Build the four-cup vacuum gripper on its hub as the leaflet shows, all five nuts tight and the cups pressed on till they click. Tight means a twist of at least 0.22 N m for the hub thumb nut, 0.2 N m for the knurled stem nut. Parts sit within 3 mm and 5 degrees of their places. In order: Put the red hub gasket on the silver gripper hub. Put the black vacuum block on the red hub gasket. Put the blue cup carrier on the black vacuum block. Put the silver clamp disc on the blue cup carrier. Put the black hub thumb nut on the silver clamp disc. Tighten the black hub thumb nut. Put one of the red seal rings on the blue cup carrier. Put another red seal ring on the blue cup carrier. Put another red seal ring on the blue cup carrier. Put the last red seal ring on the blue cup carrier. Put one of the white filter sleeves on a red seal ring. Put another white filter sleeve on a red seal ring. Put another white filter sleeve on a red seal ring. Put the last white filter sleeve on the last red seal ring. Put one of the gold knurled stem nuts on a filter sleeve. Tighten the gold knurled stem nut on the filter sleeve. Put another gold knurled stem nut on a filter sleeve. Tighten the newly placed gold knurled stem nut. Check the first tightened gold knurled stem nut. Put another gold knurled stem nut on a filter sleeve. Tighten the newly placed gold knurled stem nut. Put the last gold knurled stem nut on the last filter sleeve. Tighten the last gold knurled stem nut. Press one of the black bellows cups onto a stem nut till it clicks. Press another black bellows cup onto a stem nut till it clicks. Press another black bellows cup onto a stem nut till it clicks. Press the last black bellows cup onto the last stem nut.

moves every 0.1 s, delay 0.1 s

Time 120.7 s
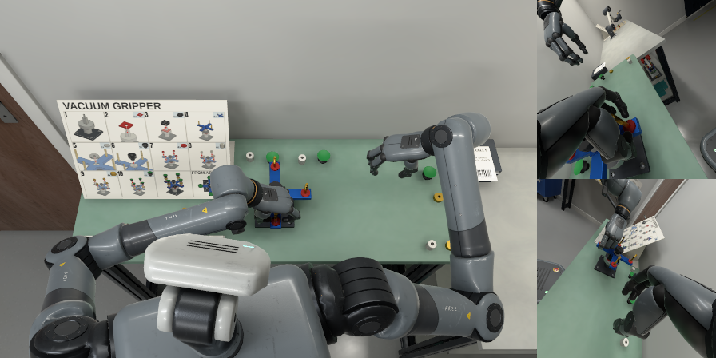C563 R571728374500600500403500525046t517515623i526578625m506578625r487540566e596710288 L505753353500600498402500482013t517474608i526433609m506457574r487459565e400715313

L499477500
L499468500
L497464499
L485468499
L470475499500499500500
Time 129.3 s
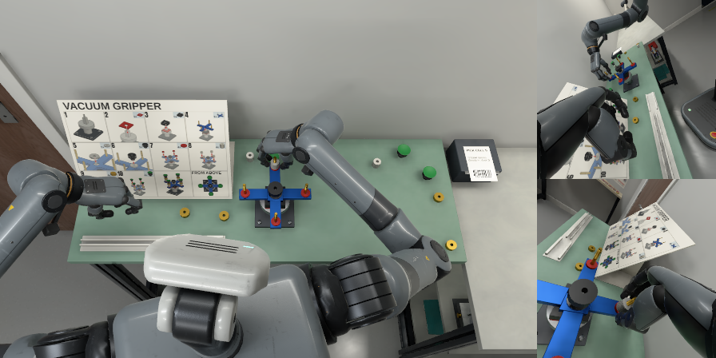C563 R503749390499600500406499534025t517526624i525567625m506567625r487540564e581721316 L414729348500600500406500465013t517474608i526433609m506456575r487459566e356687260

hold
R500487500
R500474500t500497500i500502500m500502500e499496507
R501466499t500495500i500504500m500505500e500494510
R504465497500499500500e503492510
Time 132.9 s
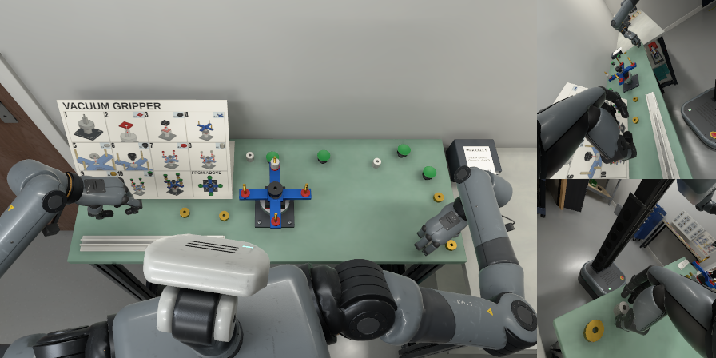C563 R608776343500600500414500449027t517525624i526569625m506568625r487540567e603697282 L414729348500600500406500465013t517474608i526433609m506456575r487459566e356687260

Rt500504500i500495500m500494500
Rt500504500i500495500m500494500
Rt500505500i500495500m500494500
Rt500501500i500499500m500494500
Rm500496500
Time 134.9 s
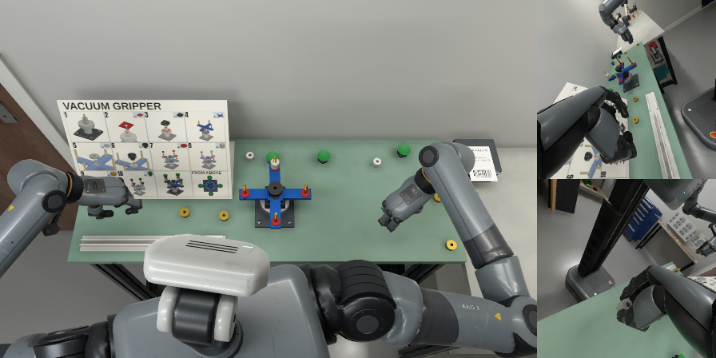C563 R571747351501600500414501449013t517532623i525562624m506559624r487542557e605690283 L414729348500600500406500465013t517474608i526433609m506456575r487459566e356687260

R435480515e501496534
R435482515
R435483516
R434484516
R434485516
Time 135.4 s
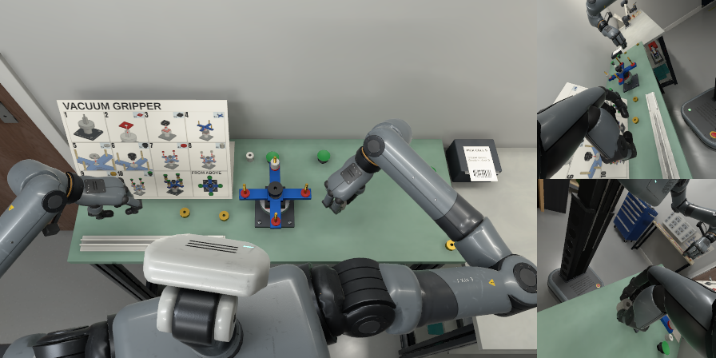C563 R536737358501600500414501449013t517532623i525562624m506559624r486543556e604688305 L414729348500600500406500465013t517474608i526433609m506456575r487459566e356687260

R433486516
R433487516
R434489516501501502500
R437491515
R441494514
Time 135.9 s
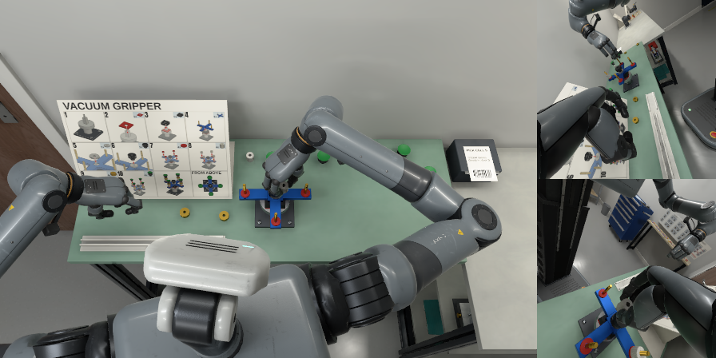C563 R501731366501600500414500449013t517532623i525562624m506559624r486543556e589696332 L414729348500600500406500466013t517474608i526433609m506456575r487459566e356687260

R454498510
R468503507
R484509504
R495512502
R500509500
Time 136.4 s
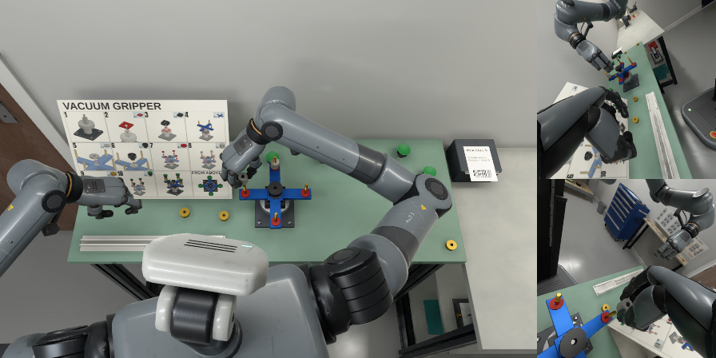C563 R483732369500600500414500449013t517532623i525562624m506559624r486543556e578701341 L413729348500600500406500465013t517474608i526433609m506456575r487459566e356687260

R501504500
hold
hold
hold
R500500500
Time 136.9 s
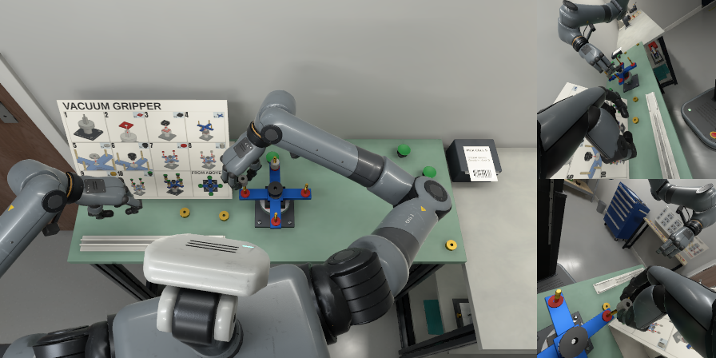C563 R483734369500600500414500449013t517532623i525562624m506559624r486543556e578701341 L414729348500600500406500465013t517474608i526433609m506456575r487459566e356687260

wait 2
R501504500
R502507500
R502509500
R501508500
R500505500
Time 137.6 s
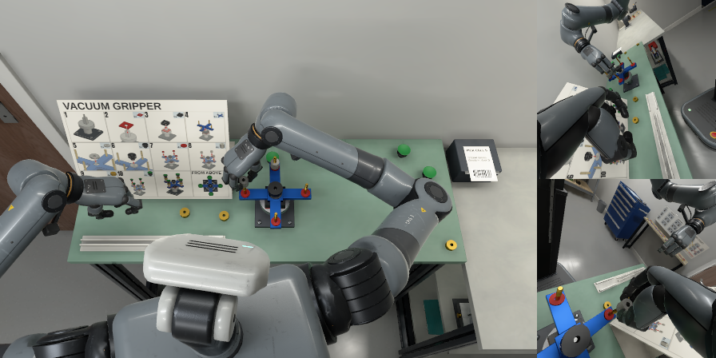C563 R484737370500600500414500449013t517532623i525562624m506559624r486543556e578702340 L414729348500600500406500466013t517474608i526433609m506456575r487459566e356687260

hold
hold
hold
R500507500
R500515500
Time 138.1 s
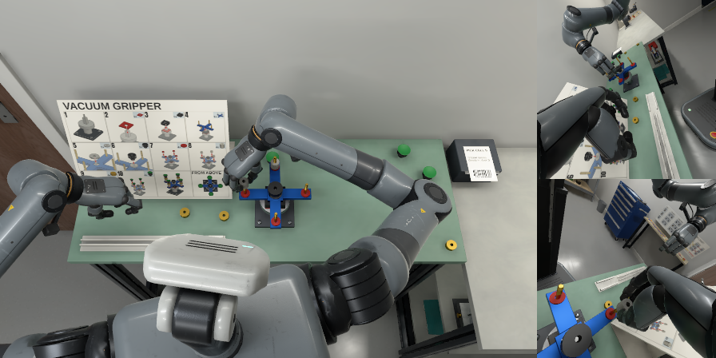C563 R484739370500600500414500449013t517532623i525562624m506559624r486543556e578703340 L414729348500600500406500465013t517474608i526433609m506456575r487459566e356687260

R500520500
R500521500
R500518500
R500512500t501510498i500494499m500496499
R500505500t500503499i500498499m500499499
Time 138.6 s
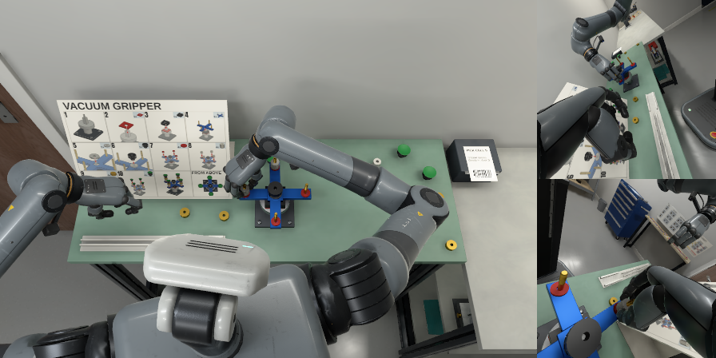C563 R484748370500600500414500449013t517532623i525563624m506559625r486543556e578706338 L414729348500600500406500465013t517474608i526433609m506456575r487459566e356687260

Rt500499500i500501500m500501500
Rt500499500m500501500
Rt500498500i500502500m500502500
Rt500498500i500503500m500503500
Rt500496500i500505500m500505500
Rt500497500i500503500m500505500r500499501
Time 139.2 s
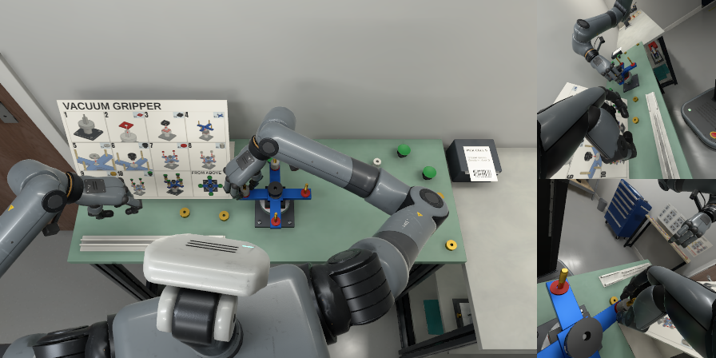C563 R484749370500600500414500449019t517529624i525566624m506562625r486543556e578706338 L414729348500600500406500465013t517474608i526433609m506456575r487459566e356687260

Ri500501500m500505500r500499505
hold
Rr500499505
Rr500499505
Rr500499505
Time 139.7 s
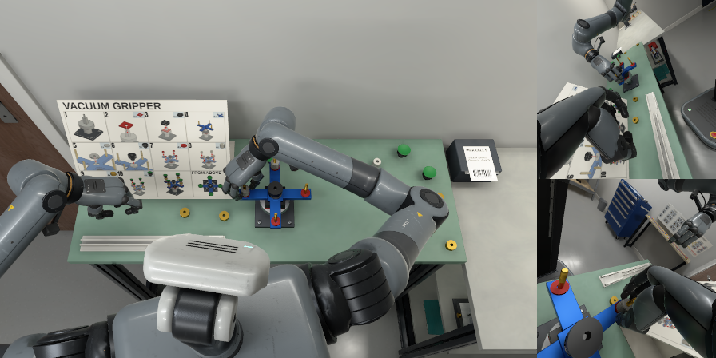C563 R484749370500600500414500449025t517526624i525568624m506568625r487542562e578706338 L414729348500600500406500465013t517474608i526433609m506456575r487459566e356687260

Rr500499504
hold
R500498500
R500487500
R500475500t500497500i500503500m500503500
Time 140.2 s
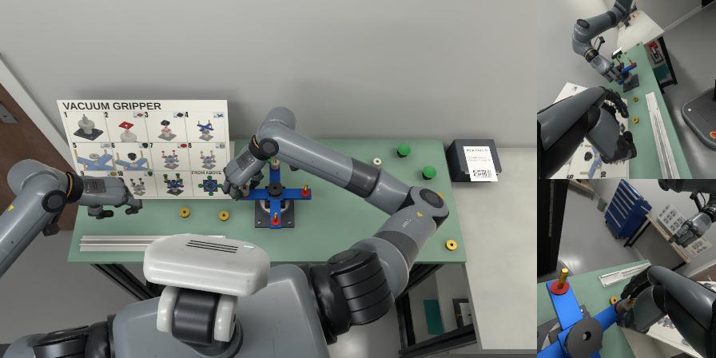C563 R484748370500600500414500449025t517526624i525568624m506568625r487540566e578705338 L414729348500600500406500465013t517474608i526433609m506456575r487459566e356687260

R501467500t500495500i500504500m500504500
R505465501500501500500t500496500
R519472506499502500500i500502500
R537483513499504500500
R552494519500506500500
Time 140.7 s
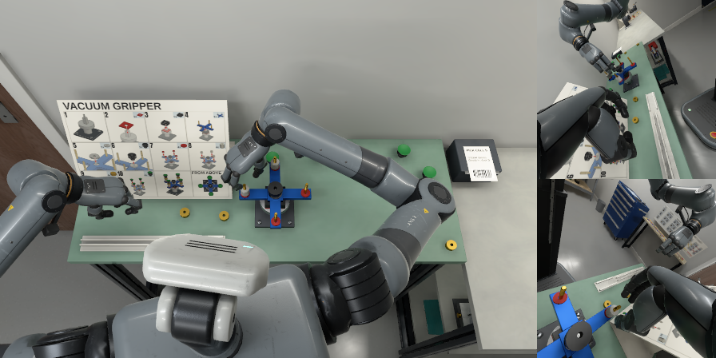C563 R489732372500600500413500451033t517522624i526572624m506572625r487540566e583698337 L413729348500600500406500465013t517474608i526433609m506456575r487459566e356687260

R561502522500508500500
R564508523499509500500
R563512523499509499500
R562515524500510499500
R562517524500511499500
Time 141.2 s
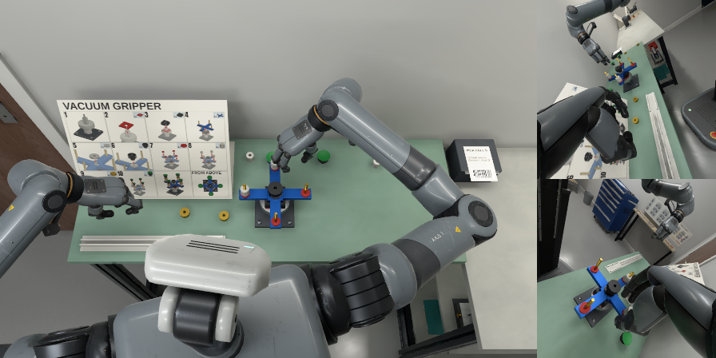C563 R522735384499600500406499466034t517522624i526572624m506572625r487540566e596691324 L414729348500600500406500466013t517474608i526433609m506456575r487459566e356687260

R562519523500511499500
R562521523500511499500
R561524522500511499500
R559527522500511499500
R556531522501510499500
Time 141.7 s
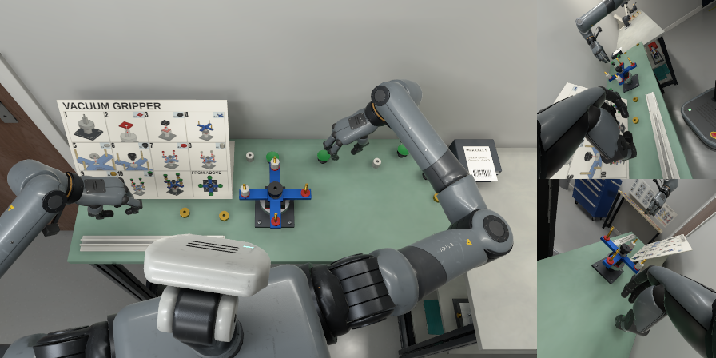C563 R555746397499600500401499486034t517522624i526572624m506572625r487540566e598692319 L414729348500600500406500465013t517474608i526433609m506456575r487459566e356687260

R552535520501508499500e492508511
R542539515500506499500
R529539511500505499500
R514532506
R504522502
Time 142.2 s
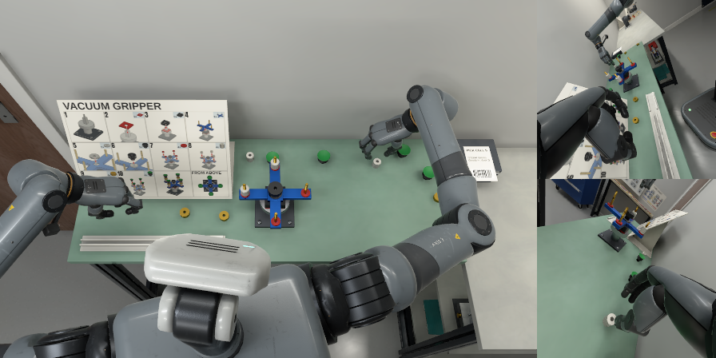C563 R577766406500600499400499499034t517522624i526572624m506572625r487540566e592699326 L414729348500600500406500465013t517474608i526433609m506456575r487459566e356687260

R499511501
R498504500
R499501500
hold
hold
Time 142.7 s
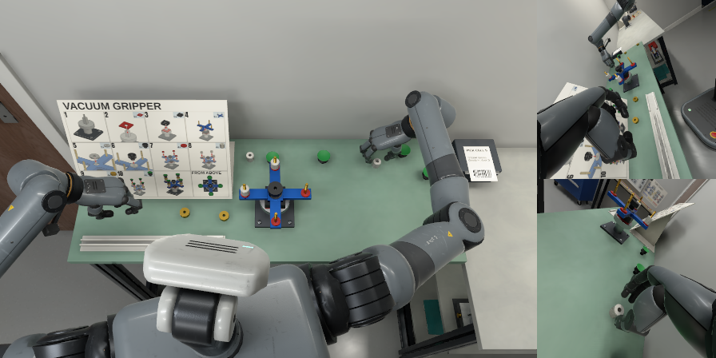C563 R577770406500600500400500499034t517522624i526572624m506572625r487540566e591700326 L414729348500600500406500465013t517474608i526433609m506456575r487459566e356687260

hold
R499508500
R499516500t500503500i500498500m500497500
R499517501t500506500i500496500m500495500
R500513501m500495500
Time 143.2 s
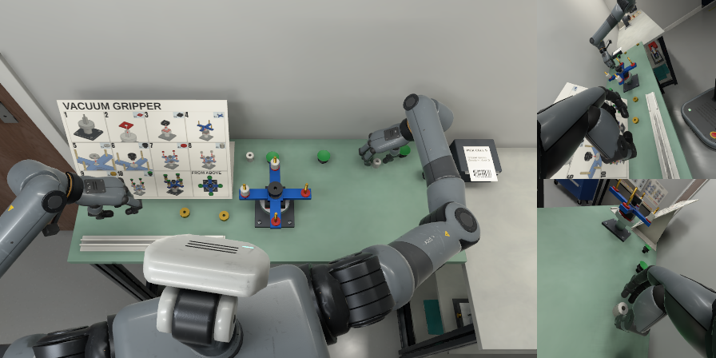C563 R577775406500600500400500499029t517524624i526570624m506569625r487540566e588702328 L414729348500600500406500465013t517474608i526433609m506456575r487459566e356687260

R500507500t500505500i500496500m500495500
Rt500504500i500496500m500495500
Ri500496500m500495500
Rt500504500i500496500m500495500
Rt500504500i500496500m500495500
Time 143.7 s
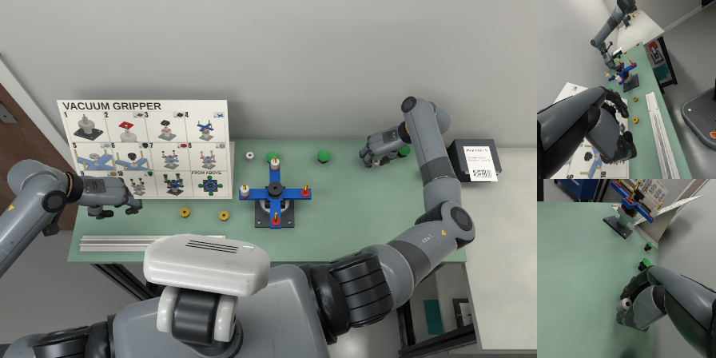C563 R577777406500600500400500499017t517530624i525565625m506562625r487540566e588703328 L414729348500600500406500465013t517474608i526433609m506456575r487459566e356687260

Rt500499500i500501500m500495500
Rt500499500i500501500m500494500
Rt501506499i500497500m500498499
Rt501512497i500495499m500498498r500500497
Rt501509498i500496499m500500499
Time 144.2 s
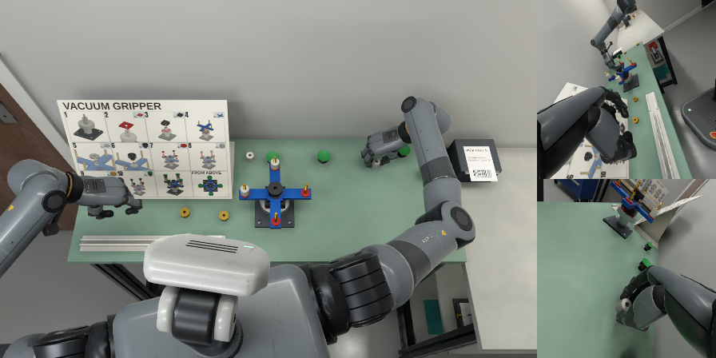C563 R577777406500600500400500499014t517531624i525564625m506558625r487541566e588703328 L414729348500600500406500465013t517474608i526433609m506456575r487459566e356687260

R500498500t501509497i500496498m500498498r500500497
R500487499t501509497i500494498m500497498r500500497
R497473498500498501500m500496498r500500497
R488457492500495500500t501508498
R477447485500492500500t501509498r500500497
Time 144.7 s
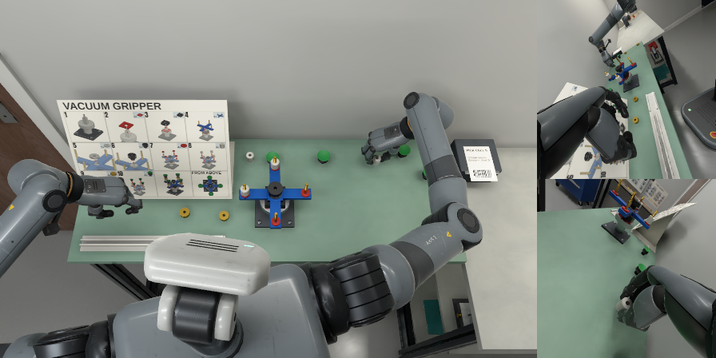C563 R575767405500600500400500496013t516532623i525564624m506559624r487541561e592699325 L414729348500600500406500465013t517474608i526433609m506456575r487459566e356687260

R465446478500488500500e520474481
R457451473500486500500t501511497r500501497
R451458470499485500500t502512496i499493498m500495498
R448463468499485501500
R446467466499485501500i499492498r500501499
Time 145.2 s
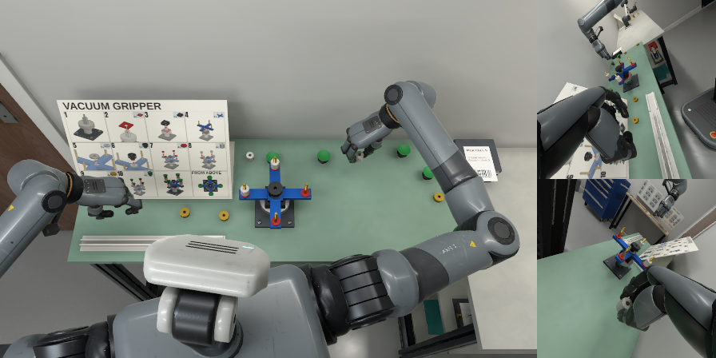C563 R552741390501600501404501471012t516533623i525564624m506559624r487541557e600688317 L414729348500600500406500466013t517474608i526433609m506456575r487459566e356687260

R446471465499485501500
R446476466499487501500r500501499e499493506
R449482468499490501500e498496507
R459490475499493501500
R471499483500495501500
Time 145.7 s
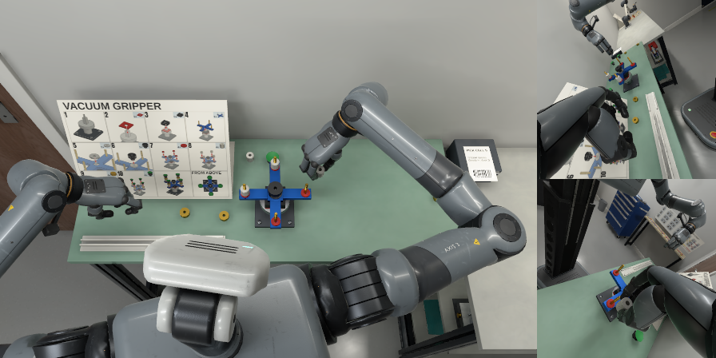C563 R526730373501600500413501451012t516533623i525564625m506558624r486543556e600685319 L414729348500600500406500465013t517474608i526433609m506456575r487459566e356687260

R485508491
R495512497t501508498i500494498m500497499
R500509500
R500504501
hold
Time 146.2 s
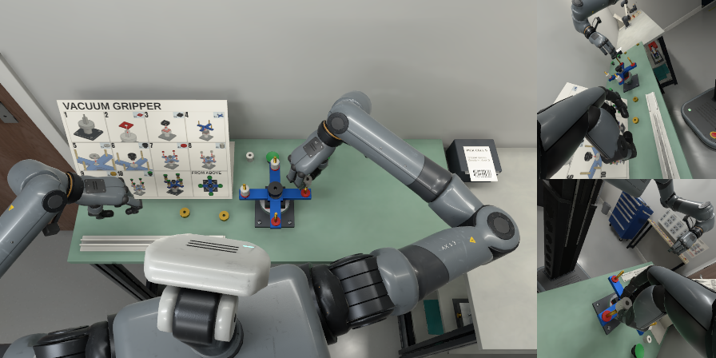C563 R522734370500600500414500449012t516532623i525564624m506558624r486543556e599688319 L414729348500600500406500466013t517474608i526433609m506456575r487459566e356687260

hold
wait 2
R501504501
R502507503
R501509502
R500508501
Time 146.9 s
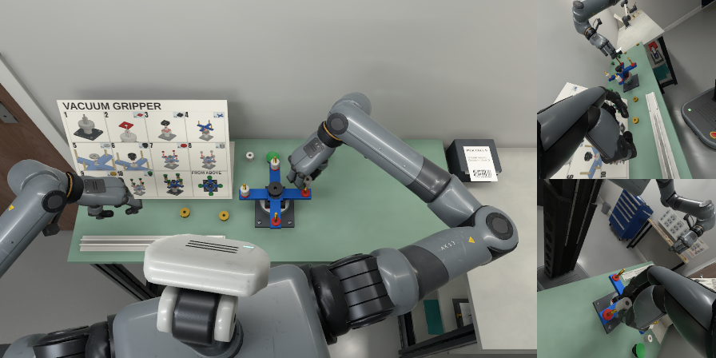C563 R523736371500600500414500450012t516532623i525564624m506558624r486543556e599689319 L414729348500600500406500465013t517474608i526433609m506456575r487459566e356687260

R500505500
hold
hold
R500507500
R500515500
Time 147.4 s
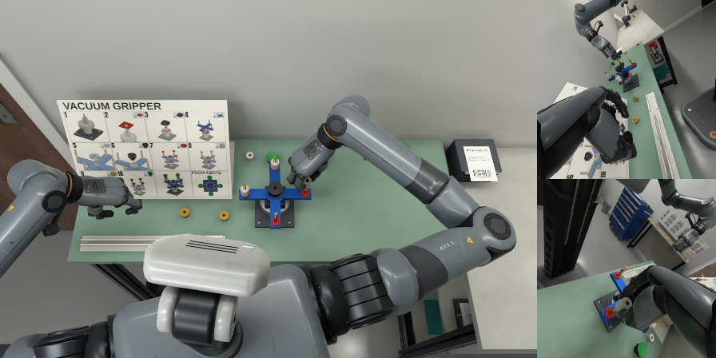C563 R522738371500600500414500449012t516532623i525564624m506558624r486543556e598690319 L414729348500600500406500465013t517474608i526433609m506456575r487459566e356687260

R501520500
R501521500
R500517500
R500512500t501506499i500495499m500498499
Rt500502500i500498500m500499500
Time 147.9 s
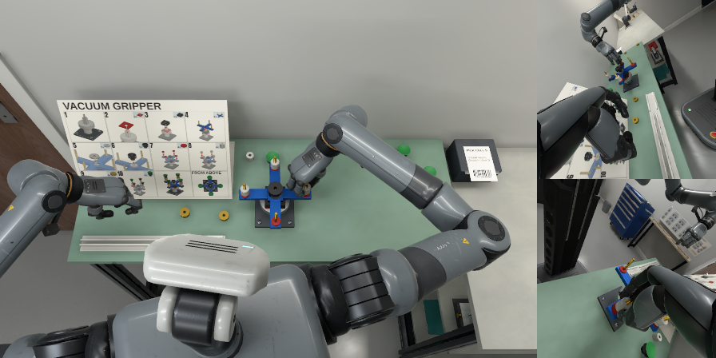C563 R522748371500600500414500449012t516532623i525564624m506558624r486543556e597694319 L414729348500600500406500465013t517474608i526433609m506456575r487459566e356687260

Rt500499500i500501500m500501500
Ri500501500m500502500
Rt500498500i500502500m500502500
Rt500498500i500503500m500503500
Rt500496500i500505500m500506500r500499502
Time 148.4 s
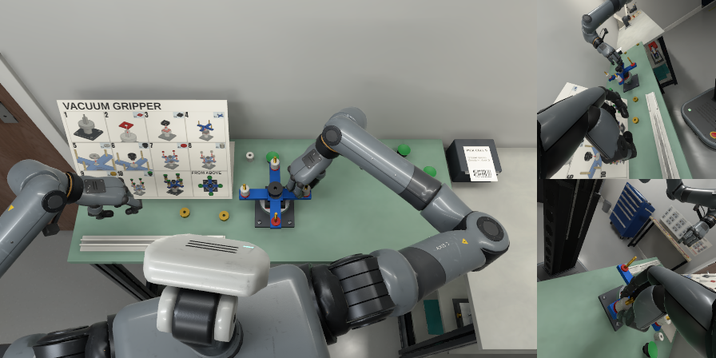C563 R522749371500600500414500449017t516530623i525566625m506560624r486543556e597694319 L414729348500600500406500465013t517474608i526433609m506456575r487459566e356687260

R500500500t501496500i500503500m500507500r500499505
Ri500501500r500497506
Ri500499500m500503500r500498506
Rt500499500r500499505
Ri500499500r500500504
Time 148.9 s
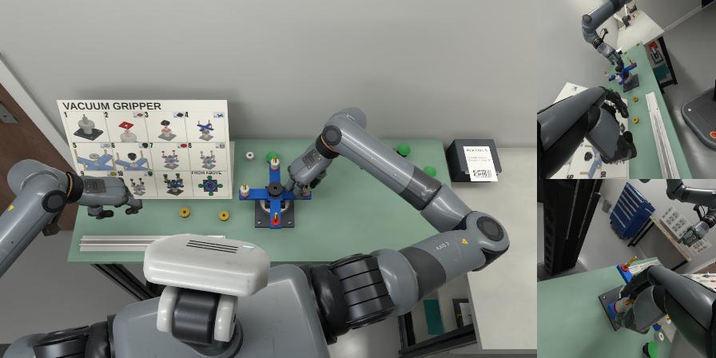C563 R522749371500600500414500449026t517526623i526569625m506568624r487540563e597694319 L414729348500600500406500465013t517474608i526433609m506456575r487459566e356687260

hold
hold
R500488500
R500475500t500497500i500503500m500503500
R500459500500504500500t500496500i500504500m500504500
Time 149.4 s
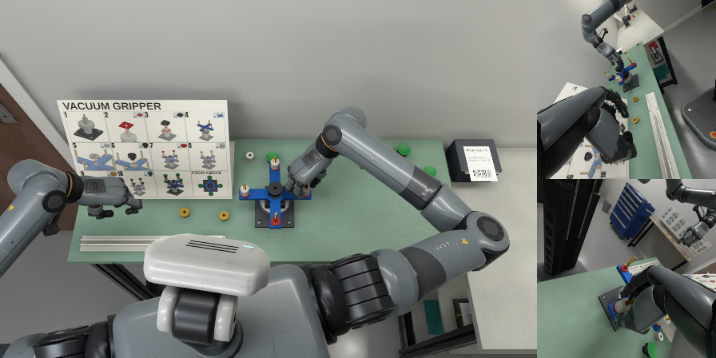C563 R523745371500600500414500449026t517526623i525568625m506568624r487540566e598692319 L414729348500600500406500465013t517474608i526433609m506456575r487459566e356687260

R498446501499510499500
R495439504499522498500e509470496
R491441508498532498500e509467494
R484453516498535499500e503472502
R477469524498536499500
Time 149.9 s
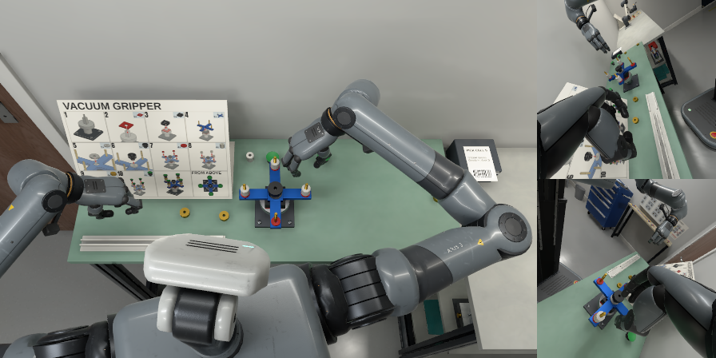C563 R520716374503600498401503484034t517522623i526572625m506572624r487540566e601677318 L414729348500600500406500466013t517474608i526433609m506456575r487459566e356687260

R471492531498538499500
R468510535497540499500
R470524535497541500500
R472532533498542500500e483529524
R473540530498542500500
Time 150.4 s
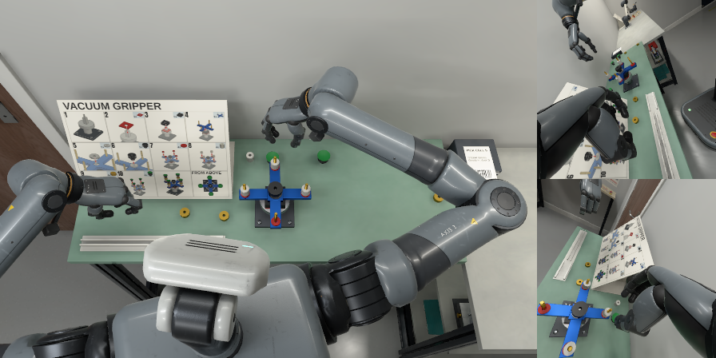C563 R505718390503599489416508553034t517522623i526572625m506572624r487540566e595680331 L414729348500600500406500465013t517474608i526433609m506456575r487459566e356687260

R473545529498541501500
R474550528499535501500
R474555527500528501500
R476558524500517500500
R479559521501506500500
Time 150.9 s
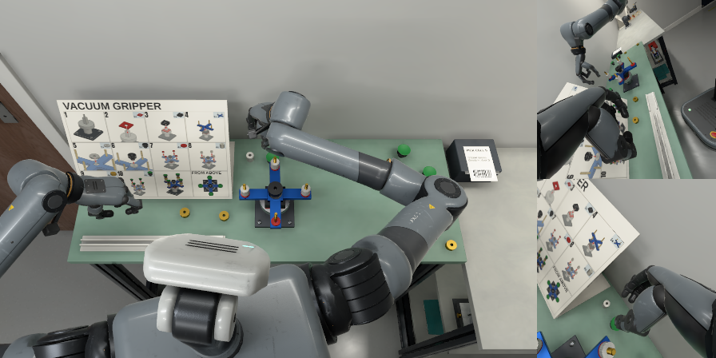C563 R490744405494599485463511592034t517522623i526572625m506572624r487540566e578702341 L414729348500600500406500465013t517474608i526433609m506456575r487459566e356687260

R485555515
R491549509
R495536504
R498524500
R499512499
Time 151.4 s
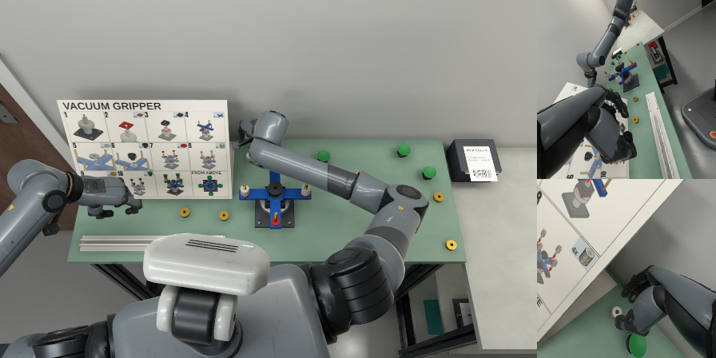C563 R484768411494599486465511593034t517522623i526572625m506572624r487540566e569711340 L414729348500600500406500465013t517474608i526433609m506456575r487459566e356687260

R500505499
hold
hold
R500501500
hold
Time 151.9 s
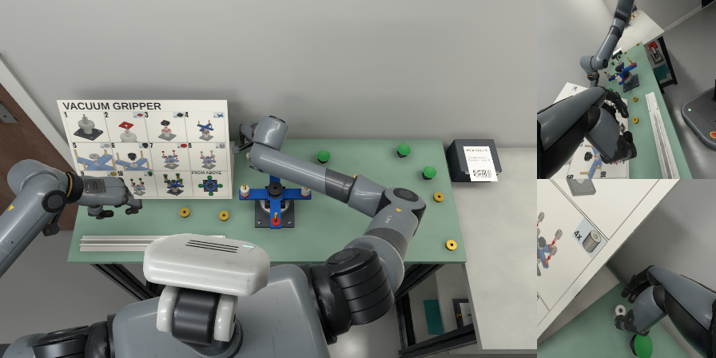C563 R484770411494599487465510593034t517522623i526572625m506572624r487540566e569711340 L414729348500600500406500465013t517474608i526433609m506456575r487459566e356687260

hold
hold
R501508499
R501516499t500503500i500497500m500498500
R501518499t500506500i500495500m500495500
R500513500
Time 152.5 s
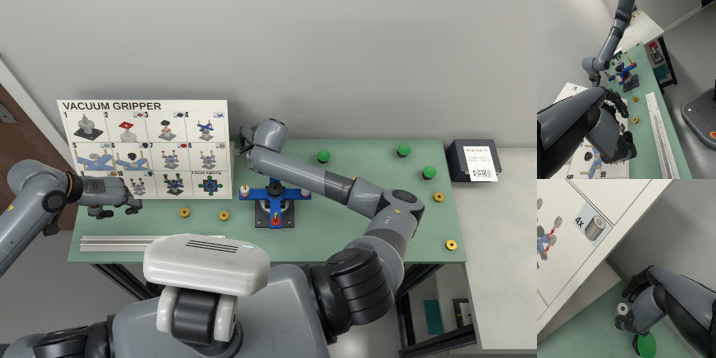C563 R484774410494599487465510593032t517523623i526571625m506571624r487540566e568713339 L414729348500600500406500465013t517474608i526433609m506456575r487459566e356687260

R500507500t500504500i500495500m500495500
R500502500t500503500i500495500m500495500
Rt500503500i500495500m500496500
Rt500503500i500495500m500496500
Rt500504500i500495500m500496500
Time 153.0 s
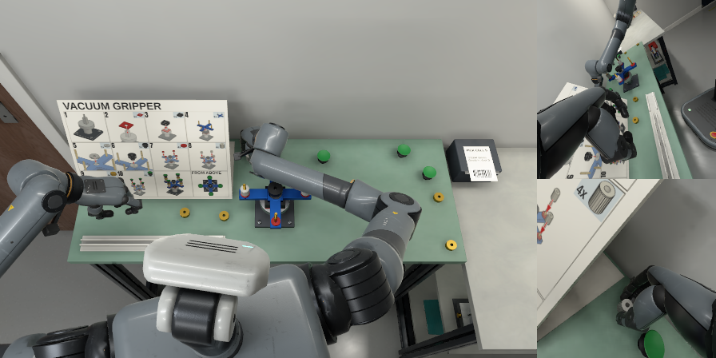C563 R484777411494599487465510593018t517529624i525563625m506563624r487540566e567714339 L414729348500600500406500465013t517474608i526433609m506456575r487459566e356687260

Rt500499500i500499500m500496500
Rt500501499i500498499m500501500
Rt501507498i500496499m500499499r500500499
Rt501513497i500494498m500497498r500500497
Rt501515496i499493498m500495498
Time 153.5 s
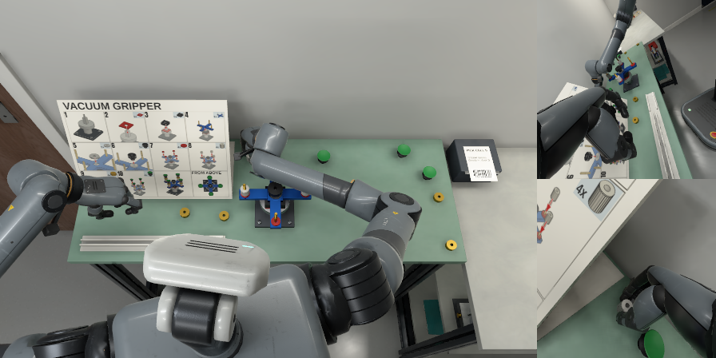C563 R484777411494599487465510593016t517529623i525562625m506561624r487540566e567714339 L414729348500600500406500465013t517474608i526433609m506456575r487459566e356687260

R500498500t501513497r500500497
R500489500t502512497r500500497e504493504
R500476498r500500497
R503461490r500500497
R506452479500498500500
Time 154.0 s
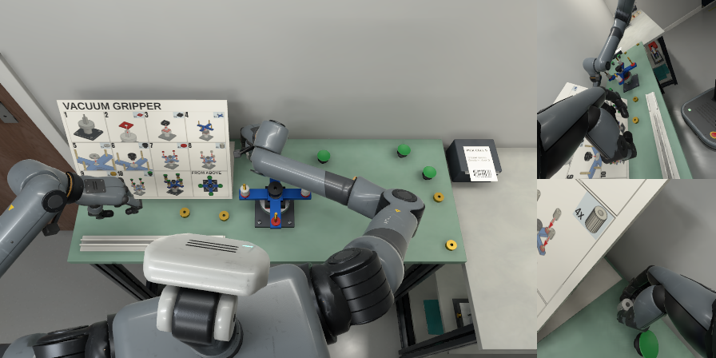C563 R484770410494599487465510593014t516531623i525562625m506561624r487540561e571710340 L414729348500600500406500465013t517474608i526433609m506456575r487459566e356687260

R508451469500490500500i499492498r500501497
R510456463499479499500
R510464463499469499500
R509471465499462500500m500495498r500501499
R508477468499459500500
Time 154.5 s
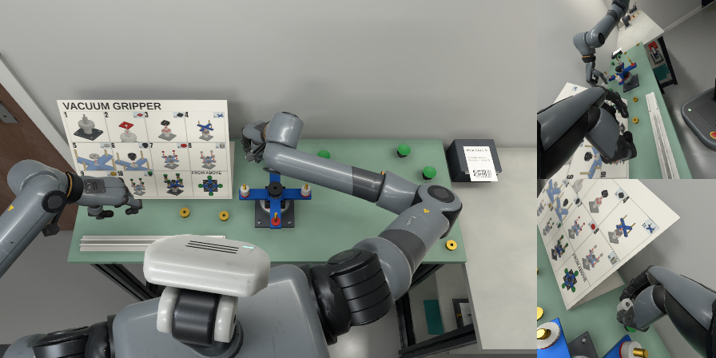C563 R490747393499599486435510576014t517531623i525561625m506561624r487541558e587695335 L414729348500600500406500466013t517474608i526433609m506456575r487459566e356687260

R508480469499458499500
R507482470499458499500r500501499
R507483470499457500500
R508484469499457500500
R508485468499458500500
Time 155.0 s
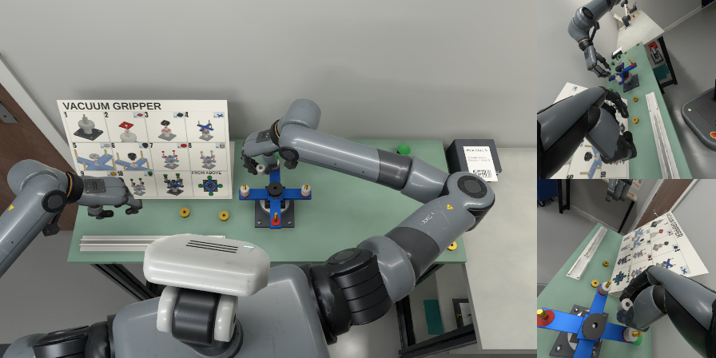C563 R495737376510599490401510509014t517531623i525561625m506561624r486542556e591683335 L414729348500600500406500465013t517474608i526433609m506456575r487459566e356687260

R508486467498458500500
R509487465498459499500
R509488464499461499500
R510491464499465499500
R509496469499474500500
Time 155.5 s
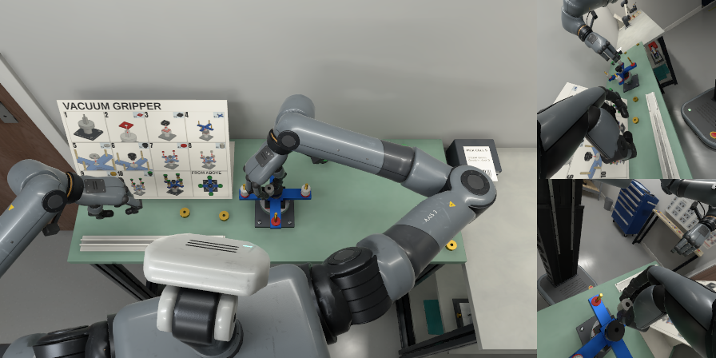C563 R500730358515599499421511439014t517531623i525561625m506561624r486543556e590681337 L414729348500600500406500465013t517474608i526433609m506456575r487459566e356687260

R506502477499483500500
R503508488499491500500
R501512496
R500509500
R500504501
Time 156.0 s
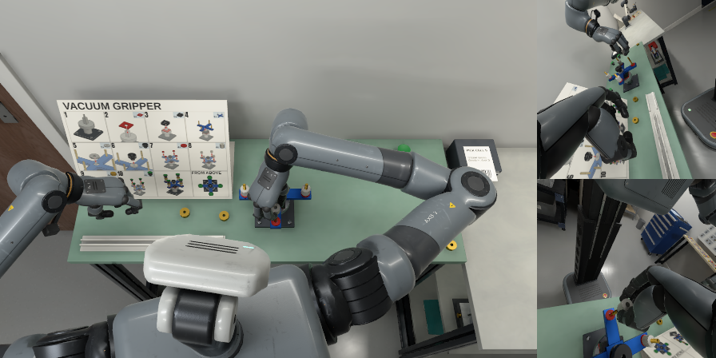C563 R503733350514599501437510423014t517531623i525561625m506561624r486543556e590683336 L414729348500600500406500465013t517474608i526433609m506456575r487459566e356687260

hold
hold
hold
hold
R501503501497500500500
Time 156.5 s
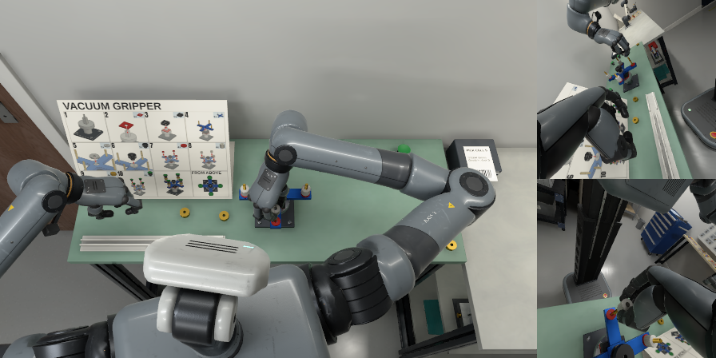C563 R503734350514599501437510423014t517531623i525561625m506561624r486543556e590683336 L414729348500600500406500465013t517474608i526433609m506456575r487459566e356687260

R502507501495500501500
R502509501
R501508500499500500500
R500505500
hold
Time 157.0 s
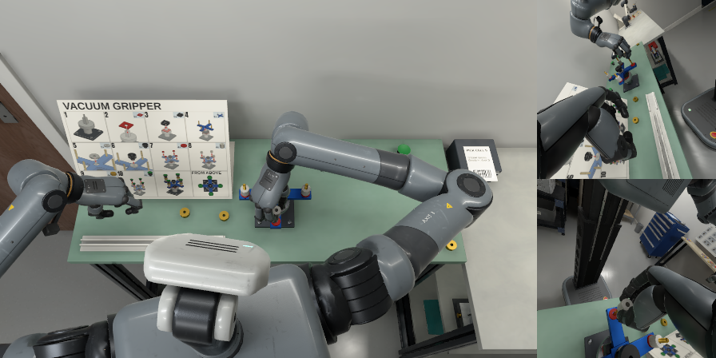C563 R504737350514599496437506423014t517531623i525561625m506561624r486543556e590685336 L414729348500600500406500465013t517474608i526433609m506456575r487459566e356687260

hold
hold
R500507500
R500515500
R500520500
R501521500
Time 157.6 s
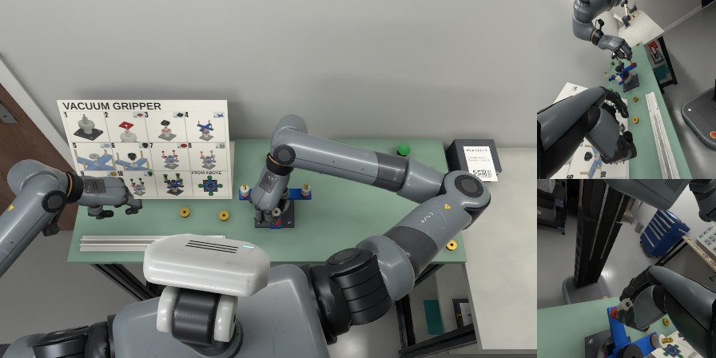C563 R503742350514599497437506423014t517531623i525561625m506561624r486543556e589687336 L414729348500600500406500465013t517474608i526433609m506456575r487459566e356687260

R501517500
R500512500t501509498i500494498m500496499
Rt500503499i500498499m500499499
Rt500499500i500501500m500501500
Rt500499500
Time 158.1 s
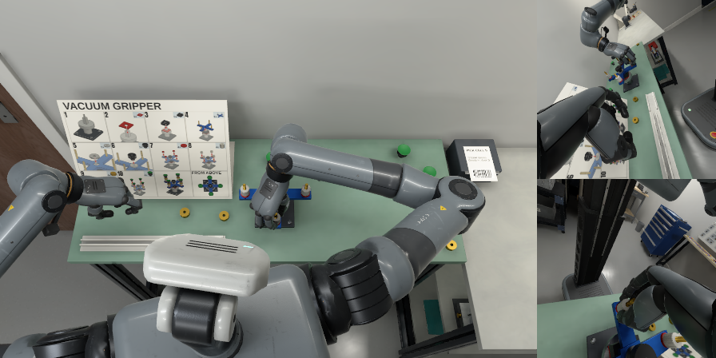C563 R503748350514599496437506423015t516530623i525562625m506562624r486543556e589690335 L414729348500600500406500465013t517474608i526433609m506456575r487459566e356687260

Rt500498500i500502500m500502500
Rt500498500i500502500m500503500
Rt500496500i501506500m500505500r500499502
Rr500499505
Rt501498500i500503499r500499505
